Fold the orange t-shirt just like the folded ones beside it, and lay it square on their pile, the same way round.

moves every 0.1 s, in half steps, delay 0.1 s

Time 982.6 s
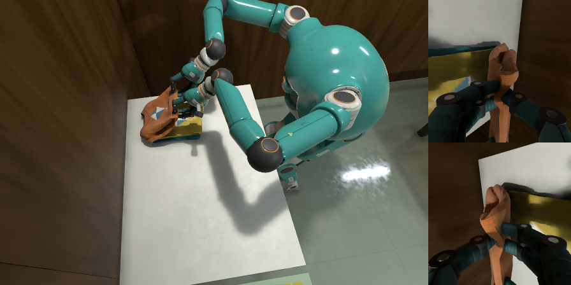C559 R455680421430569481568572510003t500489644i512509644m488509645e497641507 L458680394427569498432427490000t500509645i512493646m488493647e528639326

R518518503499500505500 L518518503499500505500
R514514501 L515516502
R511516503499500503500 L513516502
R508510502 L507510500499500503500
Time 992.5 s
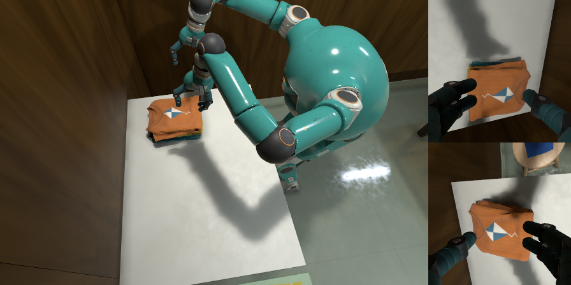C559 R466656435467594491593534514058t500462645i512537647m488537647e501629508 L474656383466594499407466486058t500538645i512463646m488463646e532626325

R500500500
hold
R498502501m500499500
R490508503502498499500t500505500i500496500m500496500 L492506495499502498500t500496500i500503500m500503500
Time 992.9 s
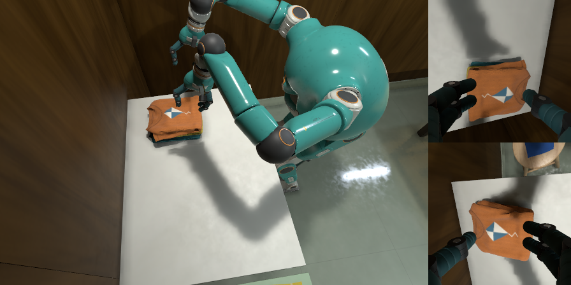C559 R466656435467594491593534514059t500462645i512537647m488537647e501628508 L474656383466594498407466486058t500538645i512463646m488463646e532626325

R483516506502496496500t500503500i500497500 L482516490498504497500t500497500
R472524508504494495500t500505499i500496499m500496499 L471526487499508494500t500495500i500504500m500504500
R462532511504492495500t500513497i500490498m500490498 L462532483499510494500t500488498i500510499m500510499
R454540514505488492500t500501500i500499500m500499500 L453540477498510492500t500499500i500501500m500501500
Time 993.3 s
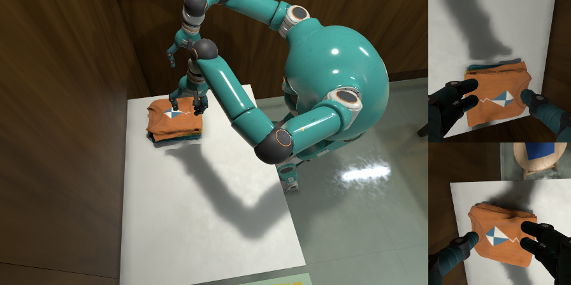C559 R460661437470595492593531519048t500468645i512533646m488532646e500631508 L468661380469595499405469492048t500533645i512467646m488467646e530629326

R448548515506486491500t500507500i500494500m500494500 L449548474495512489500t500492499i500507499m500507499e483518515
R447552513508486490500t500499502i500499501m500499501 L448552476494514490500t500501501i500502500m500501500
R449554512508486490500t500505500i500497500m500496500 L449554477494516490500t500495500i500504500m500504500
R452554510506484491500t500501501i500498501 L453554480495516489500t500499501m500502501
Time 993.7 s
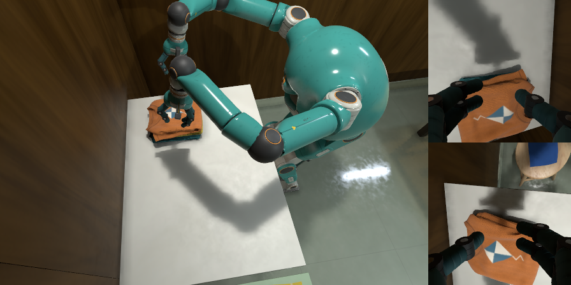C559 R451671440478597495593523529040t500472645i512529646m488528646e498635506 L458671376476597498403476501040t500528645i512472646m488471646e527632329

R459556509506486491500t500505499i500496500m500496500 L456554482495514489500t500495499i500503500m500503500
R463556504506492491500t500512497i500490498m500491498 L460554484497508490500t500488497i500509498m500509498
R465556500504496491500t500501500i500499500m500499500 L462556488499504491500t500499500i500501500m500501500
R469558500502498492500t500508498i500493499m500494499 L463558490502502492500t500492498i500506499m500507499
